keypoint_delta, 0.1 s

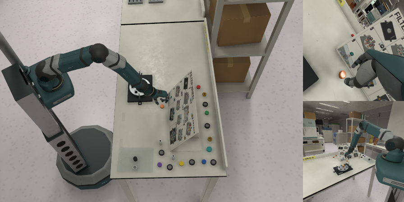R -22 1609 966, 3 99 -16, 98 0 21, 24, tips 15 19 124, 16 74 126, 6 43 74. Base. Camera 2565, -5 85 52, 100 6 0

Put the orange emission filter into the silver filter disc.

R500528498497500500505500502t500501500i500500500m500500500 B500500500
